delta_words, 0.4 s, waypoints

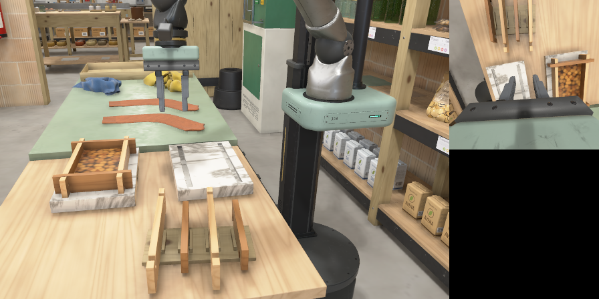R -106 224 773, 2 99 -16, -99 0 -12, 36. Camera 443, 0 39 92, 100 -1 0

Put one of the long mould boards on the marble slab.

R left 14 down 90 near 137 tipnear 5 cw 2
